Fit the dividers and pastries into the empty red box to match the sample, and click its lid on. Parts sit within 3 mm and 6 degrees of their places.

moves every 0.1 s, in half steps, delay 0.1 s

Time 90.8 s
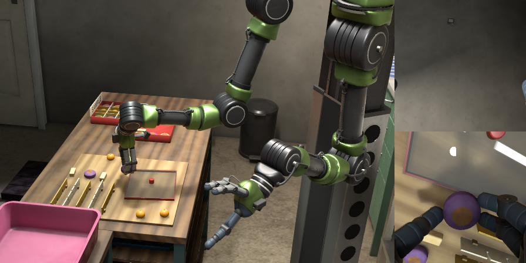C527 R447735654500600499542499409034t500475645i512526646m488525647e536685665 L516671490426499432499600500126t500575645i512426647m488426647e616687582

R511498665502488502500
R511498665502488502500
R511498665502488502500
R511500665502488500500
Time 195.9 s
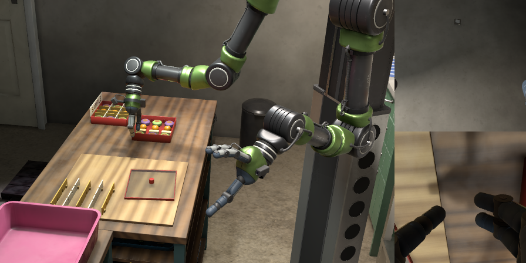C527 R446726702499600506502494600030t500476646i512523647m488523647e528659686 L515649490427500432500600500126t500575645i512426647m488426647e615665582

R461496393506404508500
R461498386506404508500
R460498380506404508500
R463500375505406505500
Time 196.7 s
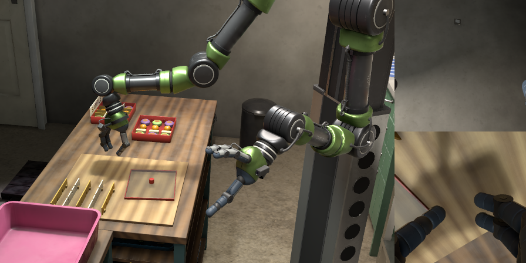C527 R433727663486599504413485547030t500476646i512523647m488523647e510651672 L515649490427500432500600500126t500575645i512426647m488426647e615665582

R520510476500482490500
hold
hold
hold
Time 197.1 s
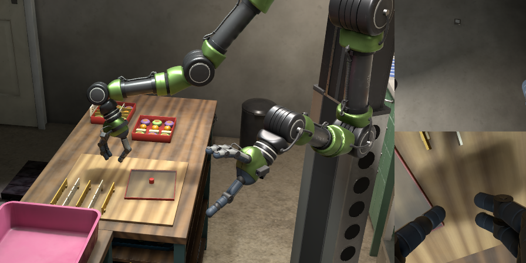C527 R435729656491600503406490533030t500476646i512523647m488523647e507649668 L516649490426500432500600500126t500575645i512426647m488426647e616665582

L502500500
hold
B501499505
B505497519
B510495537
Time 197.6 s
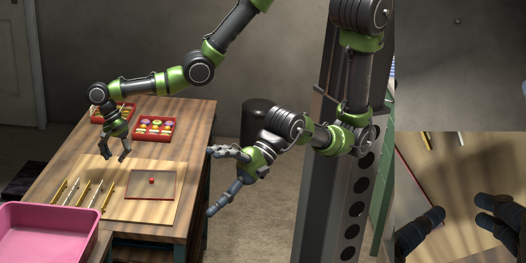C527 R435729656491600503406491532030t500476646i512523647m488523647e507649668 L516649490427499432499600500126t500575645i512426647m488426647e616665582

B513493551
R498502498 B515492557
B514492554
B511493544
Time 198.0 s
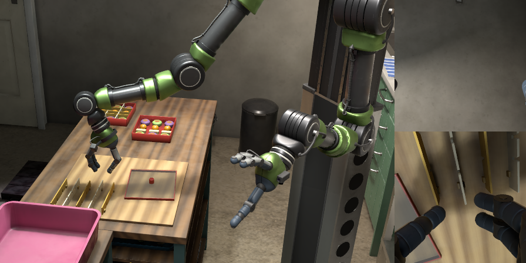C527 R427729633491600502402491519030t500476646i512523647m488523647e496649655 L530649480437500422500600500126t500575645i512426647m488426647e616665585

R505496503500500500500 B507496527
hold
hold
hold
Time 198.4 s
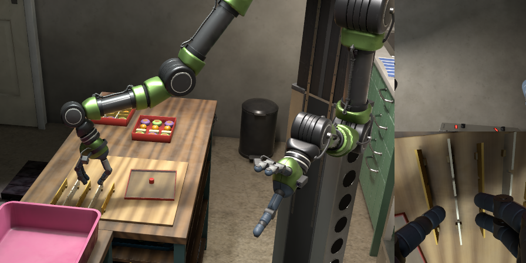C527 R424729618491600501401491511030t500476646i512523647m488523647e491649646 L540649475444500417500600500126t500575645i512426647m488426647e616665587

hold
hold
R500516500
R500532500
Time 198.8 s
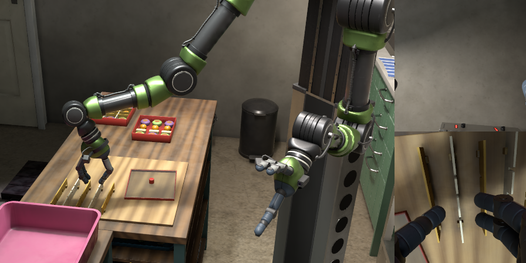C527 R424729618491600501401491511030t500476646i512523647m488523647e491649646 L540649475444499417500600500126t500575645i512426647m488426647e616665587

R502542500
R502544500
R502536500
R502528500
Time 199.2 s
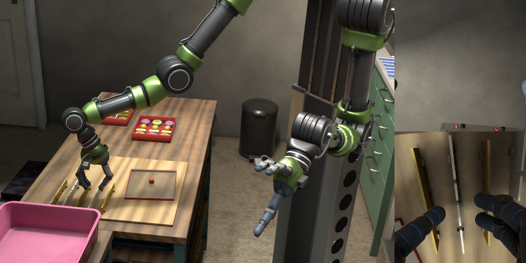C527 R424736618491600501401491511030t500476646i512523647m488523647e488646645 L540649475444500417500600500126t500575645i512426647m488426647e616665587

R502516500
hold
hold
hold
